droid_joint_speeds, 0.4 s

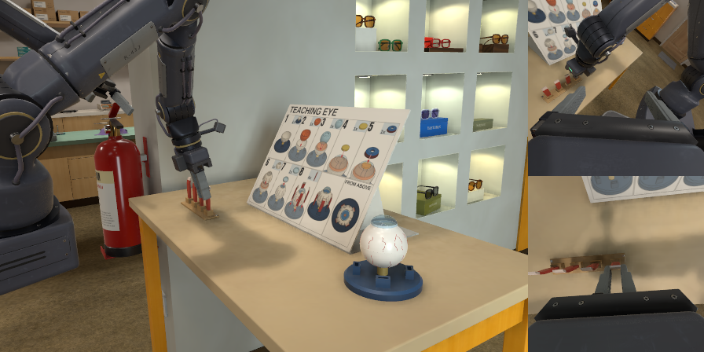R joints 4 50 24 102 108 -48 87, 509 -117 843, 22 -8 -97, -35 -94 0, 16. L joints -9 12 -3 118 46 55 90, 370 32 1071, 1 -82 -57, -92 -23 32, 110. Torso joints 514. Base. Camera -157 -869 1103, 75 63 -22, 63 -77 -3

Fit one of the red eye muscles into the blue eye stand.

[0.15, -0.28, 0.10, 0.09, 0.19, -0.10, -0.14, 0.91, 0.00, 0.00, 0.00, 0.00, 0.00, 0.00, 0.00, 0.00, 0.000, 0.000, 0.000, 0.000]
